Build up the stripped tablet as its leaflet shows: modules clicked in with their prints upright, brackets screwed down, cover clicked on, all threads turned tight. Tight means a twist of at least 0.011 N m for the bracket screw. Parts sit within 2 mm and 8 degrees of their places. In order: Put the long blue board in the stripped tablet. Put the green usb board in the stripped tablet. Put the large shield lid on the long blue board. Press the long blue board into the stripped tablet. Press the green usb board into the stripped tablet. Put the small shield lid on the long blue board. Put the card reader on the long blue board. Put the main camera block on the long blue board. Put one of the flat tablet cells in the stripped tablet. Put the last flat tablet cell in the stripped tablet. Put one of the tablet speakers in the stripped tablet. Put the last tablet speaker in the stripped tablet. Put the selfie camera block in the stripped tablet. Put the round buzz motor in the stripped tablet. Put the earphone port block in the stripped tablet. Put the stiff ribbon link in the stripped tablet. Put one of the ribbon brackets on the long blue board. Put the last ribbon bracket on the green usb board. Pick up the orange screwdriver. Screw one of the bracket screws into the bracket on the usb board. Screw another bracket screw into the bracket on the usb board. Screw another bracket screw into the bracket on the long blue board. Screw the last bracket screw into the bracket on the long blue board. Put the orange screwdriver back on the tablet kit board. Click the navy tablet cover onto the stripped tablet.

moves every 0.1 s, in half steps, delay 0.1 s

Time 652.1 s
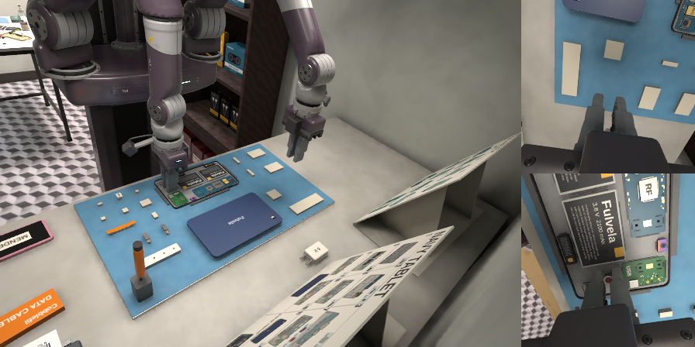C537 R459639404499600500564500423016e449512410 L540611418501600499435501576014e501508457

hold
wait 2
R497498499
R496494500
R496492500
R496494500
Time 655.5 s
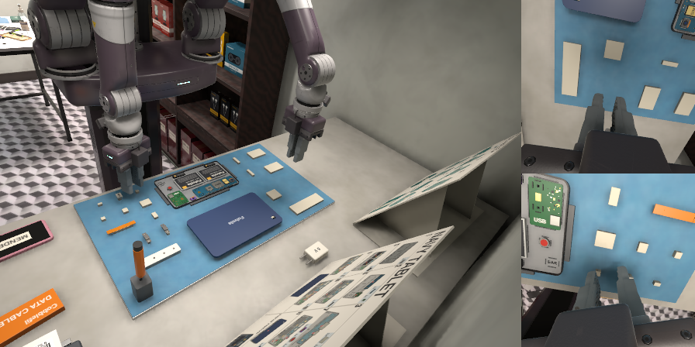C537 R438633393499600501447500415024e434505398 L540611418500600499435501576014e501508457

R467504486500548500500e492506484
R484502494500524500500e503506493
R492502498
R497502499
hold
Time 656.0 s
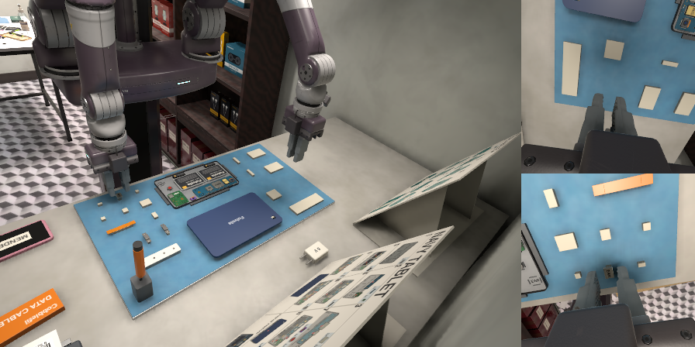C537 R432633391499600501423500436024e429506393 L540611418500600499435501576014e502508457

hold
hold
R496512500
R496522500
R496522500
R497516499
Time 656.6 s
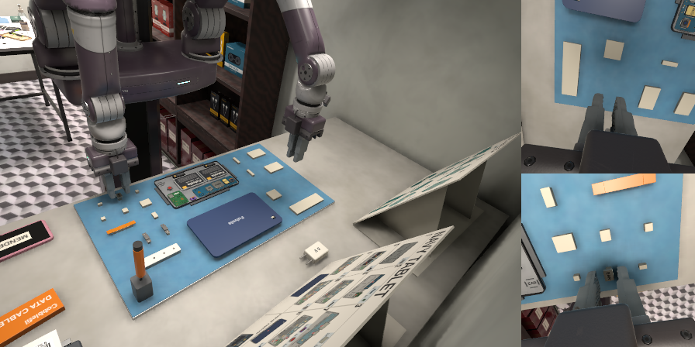C537 R432636391499600501424500435024e430508391 L540611418501600499435501576014e501508457

R497510499
hold
R496502500
R496502500499500498485
hold
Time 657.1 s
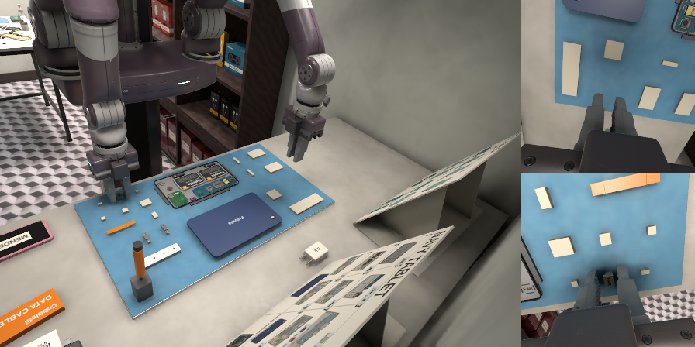C537 R432638391499600501424500435024e431511390 L540611418501600499435501576014e501508457

R497502499500500500500
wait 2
R496502500500500500497
hold
R496500500
R497496502
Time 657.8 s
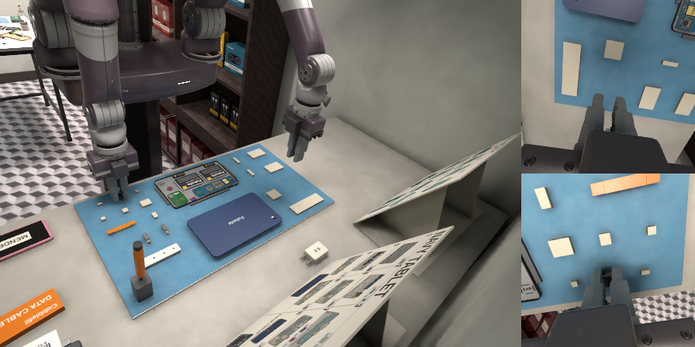C537 R432638391500600500424500435011e431511390 L540611418500600499435501576014e502508457

R498482501
R502470503500494500500
R513474513500468500500
R525486524500438500500
R534494530500420500500
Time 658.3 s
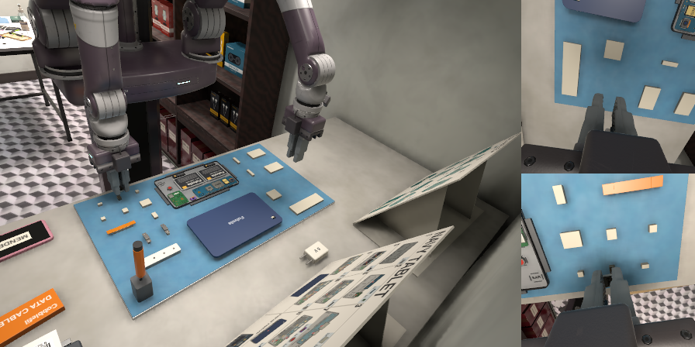C537 R434633392499600500431500428011e431506394 L539611418501600499435501576014e502508457

R537500535500412500500
R539502534499410498500
R539500534501410497500
R540500536502408499500
R537502535500410500500
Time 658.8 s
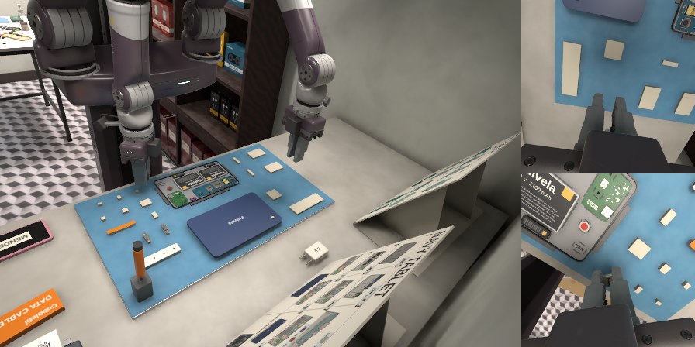C537 R445632401500600500506500400011e439505405 L540611418501600499435501576014e501508457

R530512531500422500500
R521522525500438500500
R508526516499466498500
R498524508
R492514503
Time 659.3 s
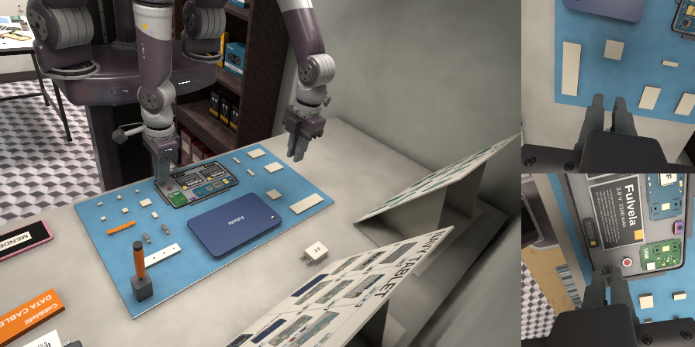C537 R454635408499600500564501423011e444508413 L540611418500600499435501576014e501508457

R492506503500500500500
R494502502
hold
hold
hold
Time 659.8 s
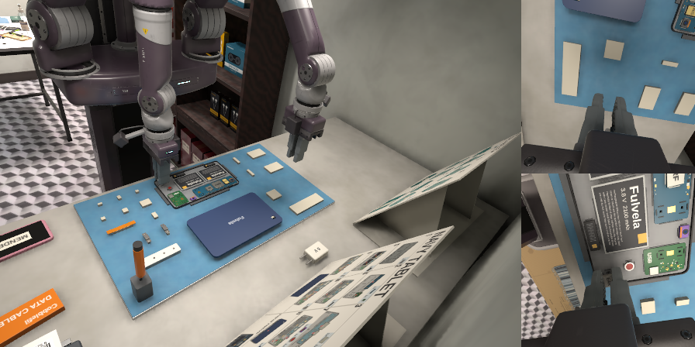C537 R454636408499600500565501424011e444509413 L540611418500600499435501576014e501508457

hold
hold
hold
R494504502
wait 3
R494510502
R493516500
R493514500
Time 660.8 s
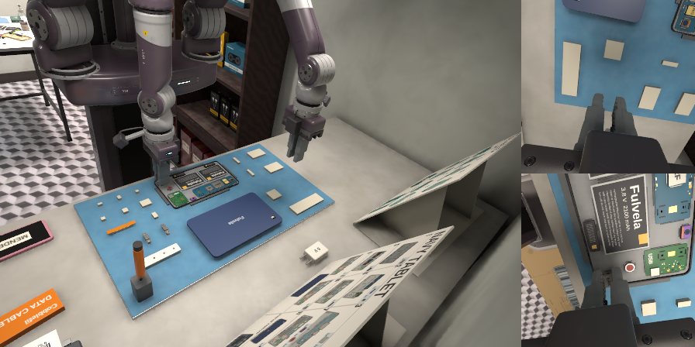C537 R453638408499600500564501424011e444510413 L540611418501600499435501576014e501508457

hold
hold
R496504500500500500505
hold
R494502502
hold
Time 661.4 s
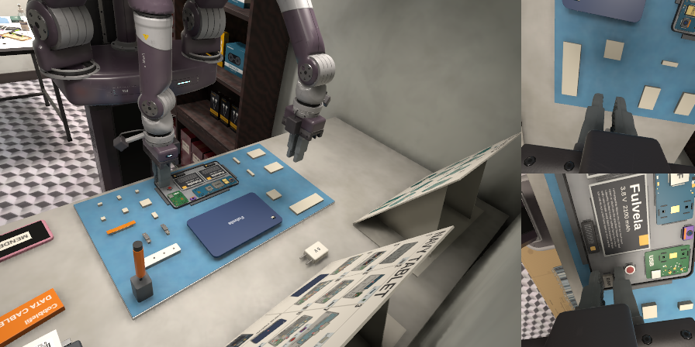C537 R453639408499600500564501424016e444512412 L540611418501600499435501576014e501508457

R494502502499500498500
hold
hold
R494498502
R494494502
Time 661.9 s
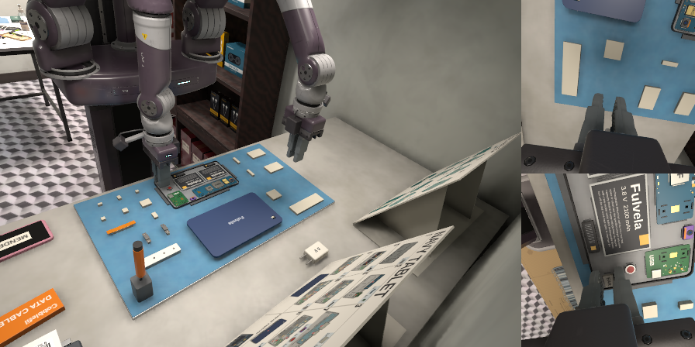C537 R453638408500600500564500423016e444512413 L539611418501600499435501576014e501508457

R494496502
hold
hold
R496502500500500500484
hold
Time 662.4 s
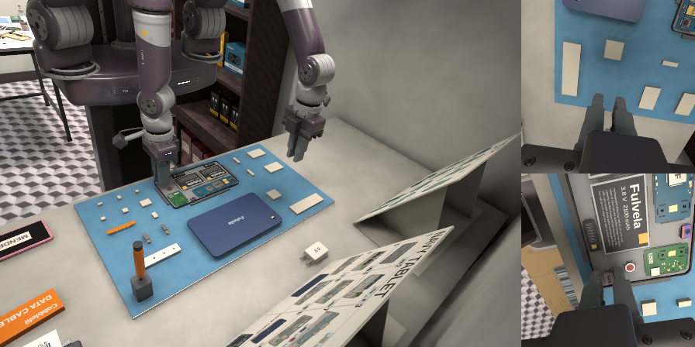C537 R453637408500600500564500424016e444510413 L540611418501600499435501576014e501508457

hold
hold
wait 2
R494504502
R494508502
R494514502
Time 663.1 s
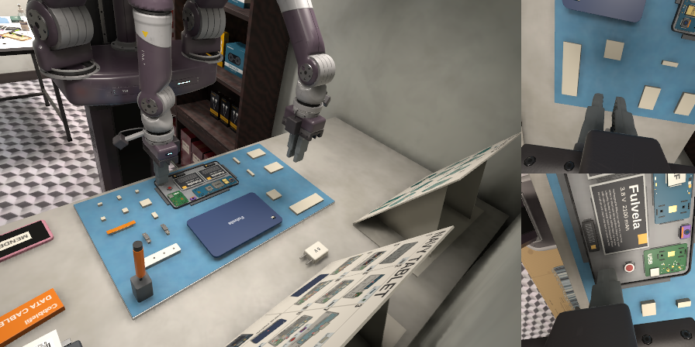C537 R453637408500600500564501424000e444510412 L540611418501600499435501576014e501508457

R494516502
R494518502
R494518502
hold
hold
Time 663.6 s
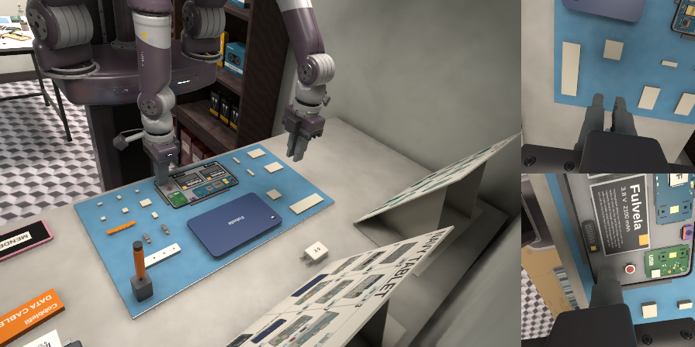C537 R453638408500600500564500424000e444512413 L539611418501600499435501576014e502508457

hold
R494500502
R493480497500504500540
R489468479500524500540
R480470458500548500540
R476484437500570500540
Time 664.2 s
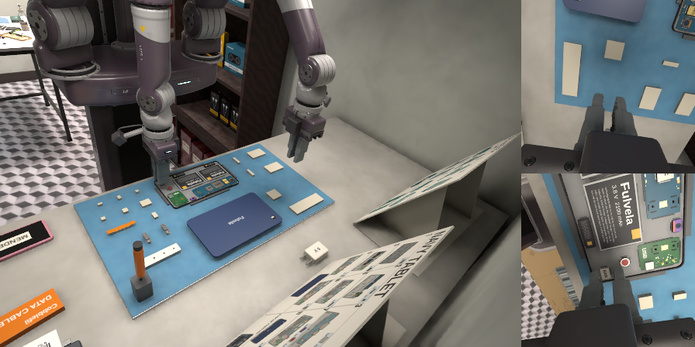C537 R453634406500600500558500419031e443507411 L540611417500600499435501576014e501508457

R475496421502584499534
R474500412502592499500
R472500413500594500500
R471500414500592500500
R472500416500592500500
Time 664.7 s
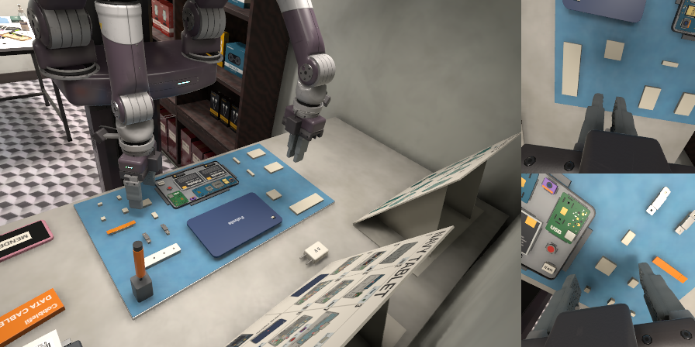C537 R447632386499600501485501401074e434506397 L540611417501600499435501576014e501508457

R476502423500588500500
R479506438498576501500
R486510459498546501500
R491512479
R495508492
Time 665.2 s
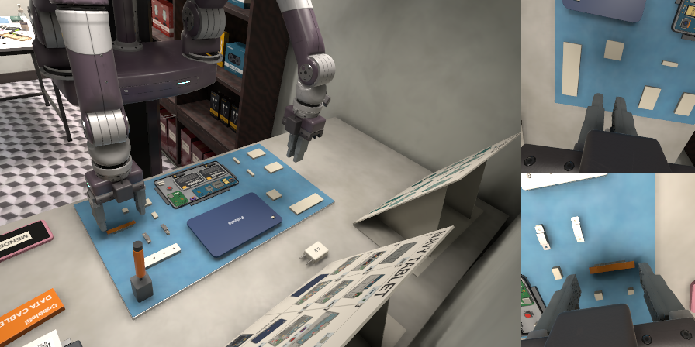C537 R442633368499600501424500435074e427510387 L539611417501600499435501576014e502508457

R496504498499500498500
hold
hold
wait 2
R498500501
hold
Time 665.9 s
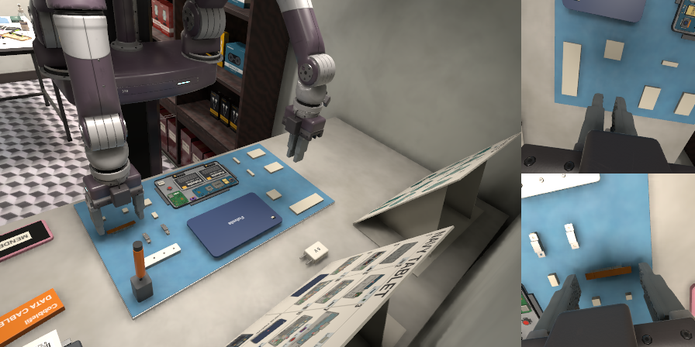C537 R442634367499600501424500435074e427511386 L540611418501600499435501576014e501508457

R497500499
R497500499
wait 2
R496512500
R496522500
R497522499
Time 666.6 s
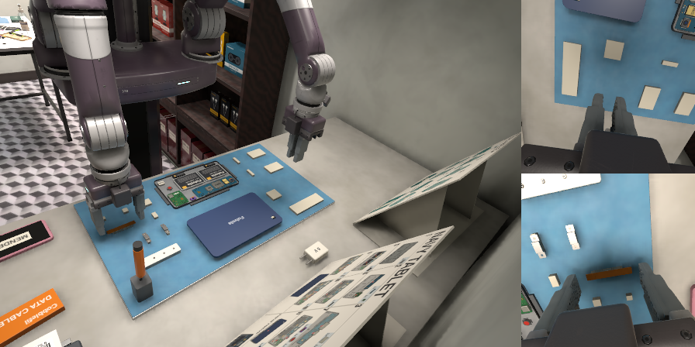C537 R442635367499600501424500435074e427511386 L540611418501600499435501576014e501508457

R498516501
R497508502
R496504500
hold
hold
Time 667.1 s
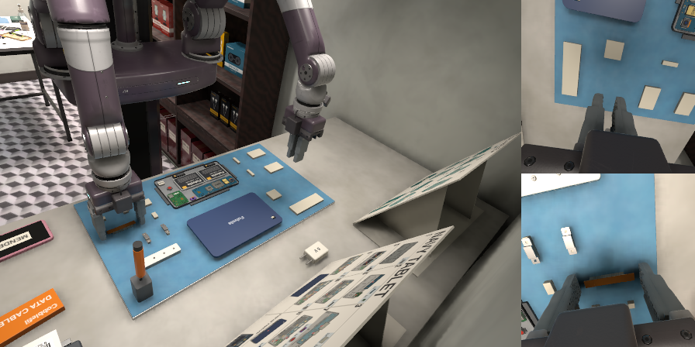C537 R442638366499600500424500435074e428514384 L540611418501600499435501576014e501508457

R498502501500500500484
hold
R496500500
R496500500
hold
R497500499500500500496
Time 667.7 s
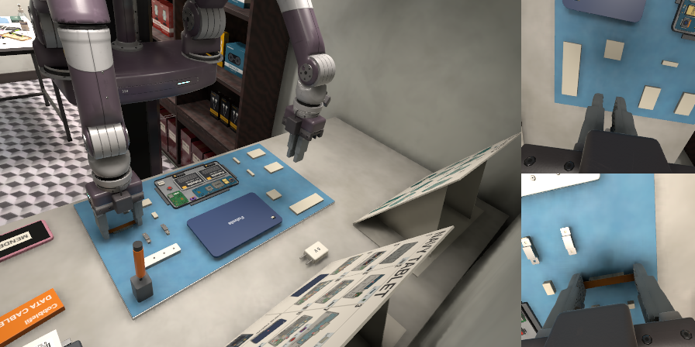C537 R442639367499600500424500435061e429514384 L540611418501600499435501576014e501508457

hold
hold
R497496502
R497482502
R502468506
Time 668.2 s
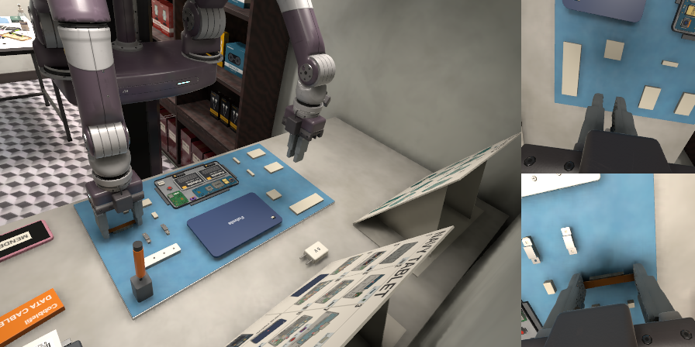C537 R442638367499600500424499435061e429514385 L540611418500600499435501576014e501508457

R518470524502500499500
R538482540
R553492556
R564498566
R566500569
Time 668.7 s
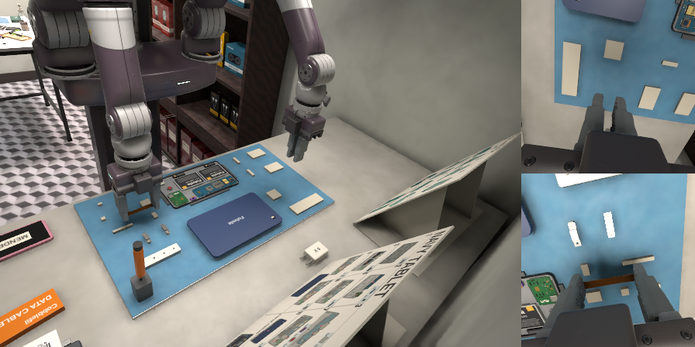C537 R452632376499600500424499435061e433508393 L540611418501600500435501576014e502508457

R566502572
R565502570
R563502569
R551510557
R539520542
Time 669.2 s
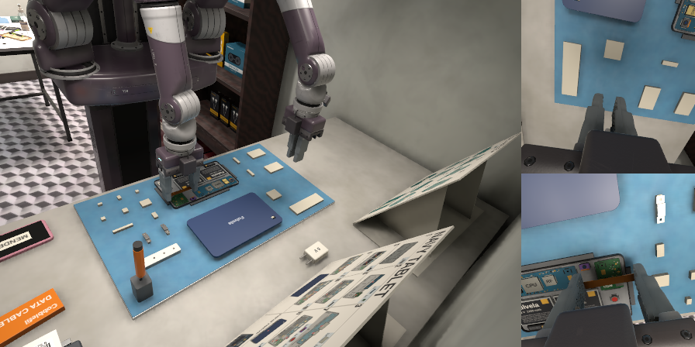C537 R470632395499600500424499435061e445509407 L540611418501600499435501576014e501508457

R521524525
R505522508
R498512501
hold
hold
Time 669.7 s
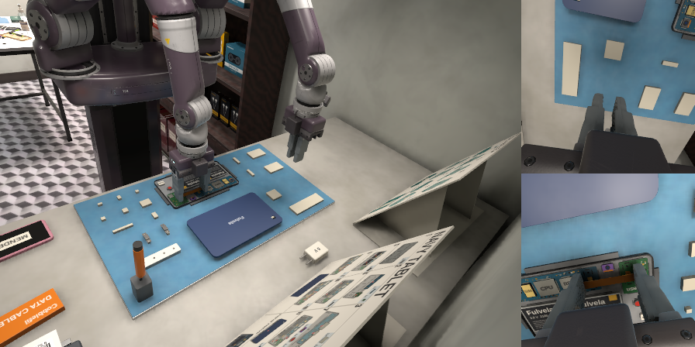C537 R474637399499600501424500435061e451513410 L540611417501600499435501576014e501508457

R497508502
R496516500
R496512500
R496506500
hold
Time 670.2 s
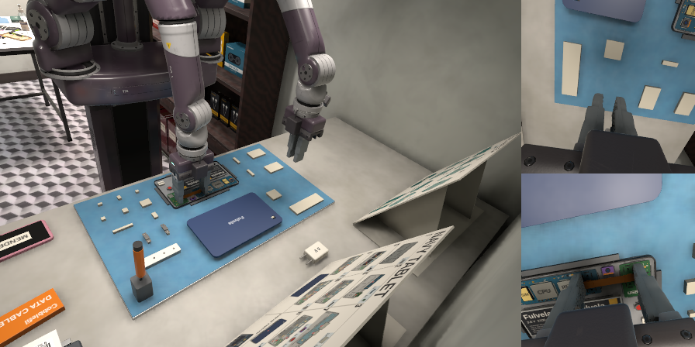C537 R474639399499600500424499435061e451515410 L540611418500600499435501576014e501508457

R496502500500500500510
R496502500500500500505
hold
hold
hold
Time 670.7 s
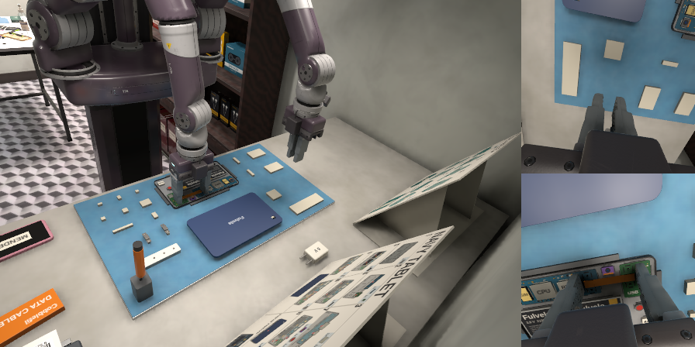C537 R474639399499600500424499435066e452515410 L540611418501600499435501576014e501508457

hold
hold
R498496501
R498492501
R496494500
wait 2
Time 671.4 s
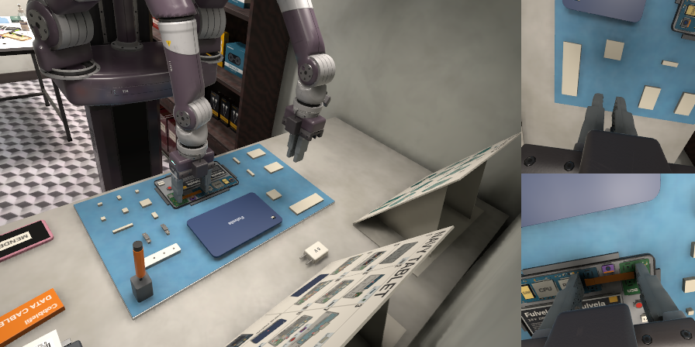C537 R474638399499600500424499435066e451514410 L540611418500600499435501576014e501508457

R497500499500500500476
hold
hold
R497502502
hold
R496506500
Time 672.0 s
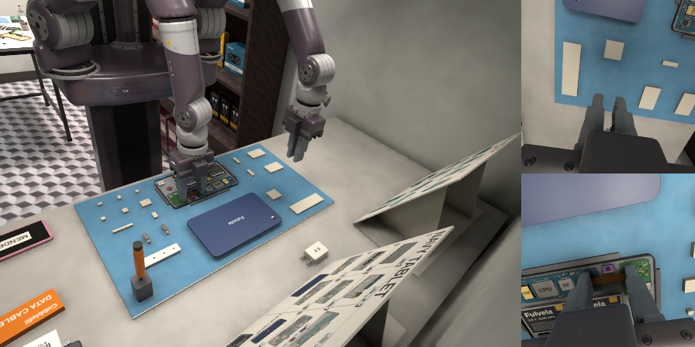C537 R474638399499600500424499435042e451514410 L540611418501600499435501576014e501508457

R496512500
R496514500
R496516500
R496518500500500500500
hold
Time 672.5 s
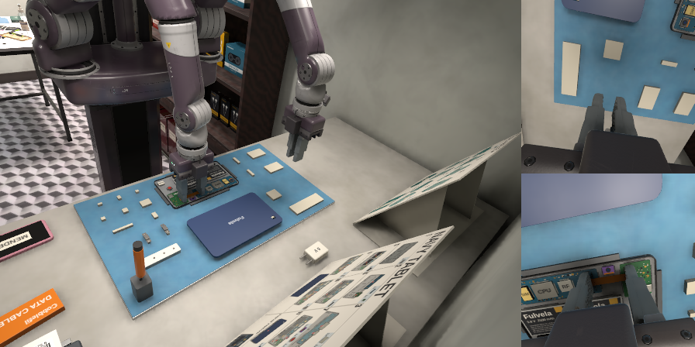C537 R474639399499600500424499435042e452515410 L539611418501600499435501576014e502508457

hold
R496496500
R495476496500500500479
R490466478
R481468460
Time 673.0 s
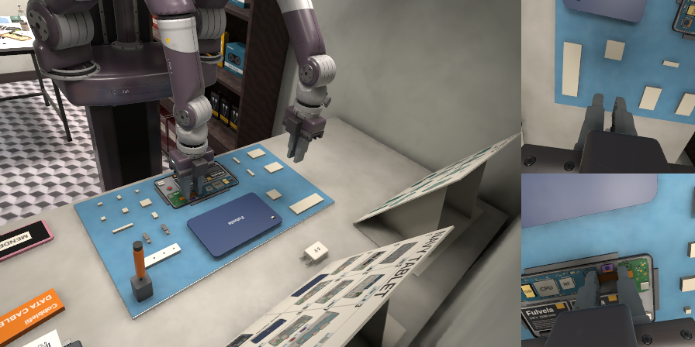C537 R474636398499600500424499435021e450513410 L540611417500600500435501576014e502508457

R476484444
R475498433
R476504430
R477504431
R476504434
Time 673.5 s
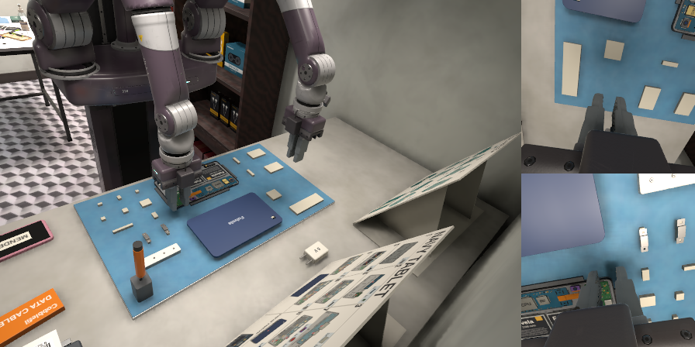C537 R469633381499600501424500435021e444512401 L540611417500600499435501576014e501508457

R476504441
R481502455
R487502473
R493502485
hold
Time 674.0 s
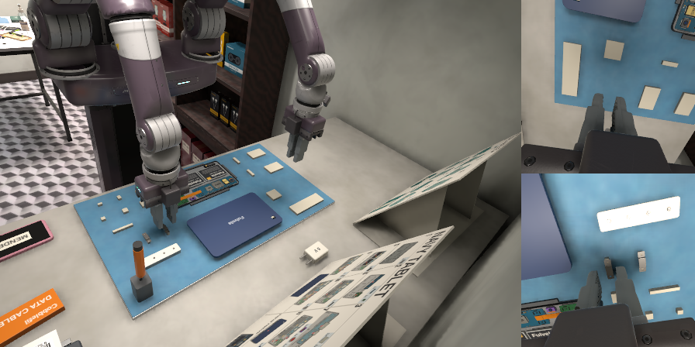C537 R465634369499600501424500435021e439514393 L540611418501600499435501576014e501507457

hold
R497500502
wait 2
R498512501
R498522501
R496522500
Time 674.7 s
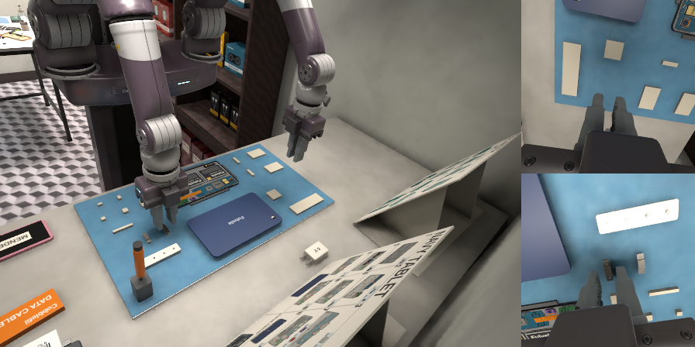C537 R465634369499600500424500435021e440515392 L540611418501600499435501576014e501508457

R497514499
R497508499
R497504502
hold
R496500500500498500500
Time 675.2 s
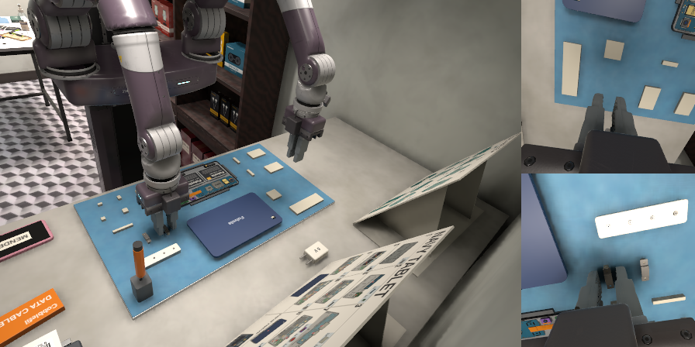C537 R465638369499600500424500435021e441518391 L540611418501600499435501576014e501507457

R497500499500498500487
hold
hold
R496500500500500500497
hold
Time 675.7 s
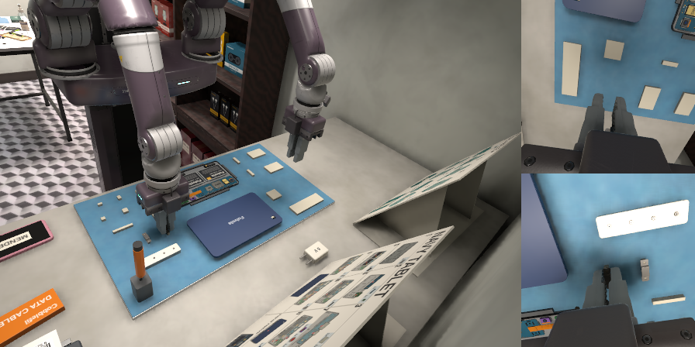C537 R465638369499600500424499435009e441518392 L540611418501600499435501576014e501508457

hold
R497502502500500500506
R497500502
R497496502
R498482501
R501468509
